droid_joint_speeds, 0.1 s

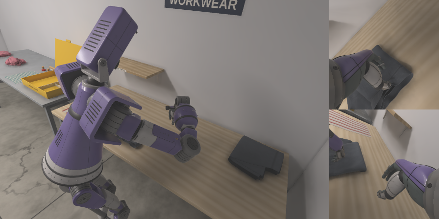R joints 72 38 -56 105 68 -69 -5, 482 -56 988, -1 -1 -100, 50 86 -1, 42, tips 15 19 124, 21 76 125, 4 77 125, -13 78 122. L joints 24 34 -47 139 8 -102 58, 286 98 872, -23 -1 -97, -97 -2 23, 42, tips 15 -19 124, 21 -76 125, 4 -77 125, -12 -75 122. Torso joints 489. Base. Camera -180 -687 1639, 58 62 -53, 76 -65 7

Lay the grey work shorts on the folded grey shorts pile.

[0.04, -0.14, -0.09, -0.04, -0.23, -0.08, 0.26, 0.53, 0.000, 0.000, 0.000, 0.000, 0.000, 0.000, 0.000, 0.000, 0.000, 0.000, 0.000, 0.000, 0.03, 0.43, 0.22, -0.06, 0.51, 0.69, -0.49, 0.52, 0.000, 0.000, 0.000, -0.010, -0.002, -0.002, 0.000, 0.000, 0.000, 0.000, 0.000, 0.000, -0.001, 0.000, 0.000, 0.00]
